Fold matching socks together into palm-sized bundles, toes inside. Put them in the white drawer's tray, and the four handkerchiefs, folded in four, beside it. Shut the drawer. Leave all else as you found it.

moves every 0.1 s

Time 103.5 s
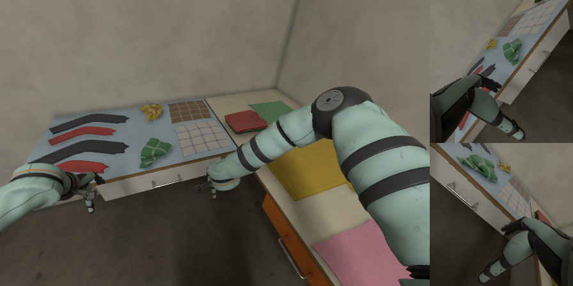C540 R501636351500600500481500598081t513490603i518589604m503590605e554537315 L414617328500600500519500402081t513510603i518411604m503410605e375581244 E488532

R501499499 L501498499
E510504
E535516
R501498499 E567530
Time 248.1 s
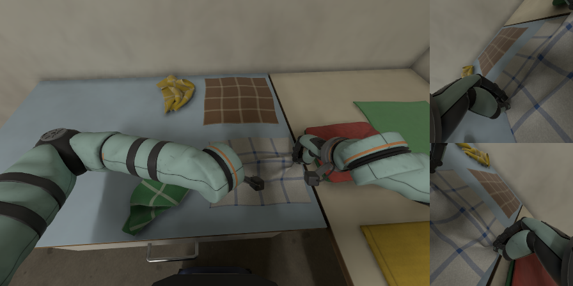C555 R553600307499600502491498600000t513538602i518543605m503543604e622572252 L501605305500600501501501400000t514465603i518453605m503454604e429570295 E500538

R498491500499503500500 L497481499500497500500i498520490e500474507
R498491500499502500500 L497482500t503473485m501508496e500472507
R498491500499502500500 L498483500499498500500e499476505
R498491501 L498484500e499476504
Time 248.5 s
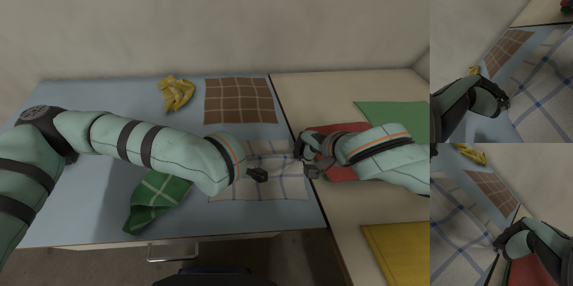C555 R553597308500600501494499600000t513538602i518543605m503543604e622569255 L501598305500600500505500400000t514464603i518453605m504456603e429558298 E500538

R498489502 L498483501e498478502
R498487503 L497483502e497485501
R498485504 L497483504
R498484505 L498483505
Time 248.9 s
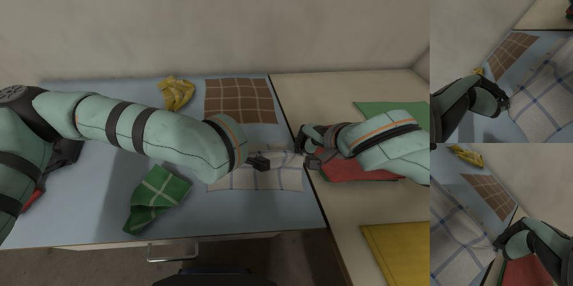C555 R552593309500600500495500600000t513538602i518543605m503543604e621566258 L500591307500600500505500400000t514464603i518453605m504456603e428550299 E500538

R498483506e496495509 L498483506
R498483507e495495510 L498483507
R498482507e495493510 L498483507
R498482507e496492509 L497483506
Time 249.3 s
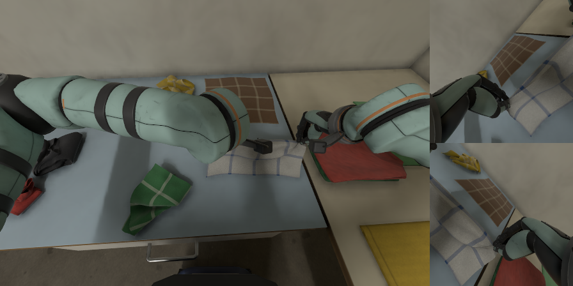C555 R552585313500600500495500600000t513538602i518543605m503543604e620562262 L499584310500600500505500400000t514464603i518453605m504456603e427545298 E500538

R498482507e495492509 L497484507
R498483506e495493508 L498486507
R499485506e496494507 L499486506
R499487505e496496507 L498488505
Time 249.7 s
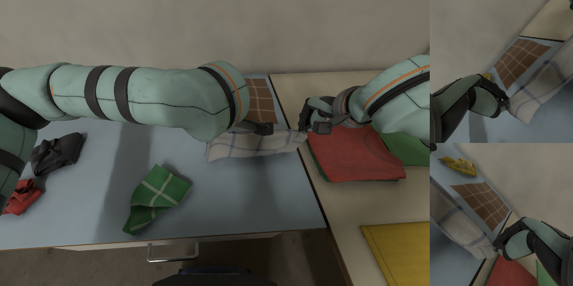C555 R551579316500600500495500600000t513538602i518543605m503543604e618558265 L499578313500600500505500400000t514464603i518453605m504456603e426542298 E500538

R499488504e496497506 L498490504
R498490503 L499492503
R499493502 L499494501
R499495500 L499496500
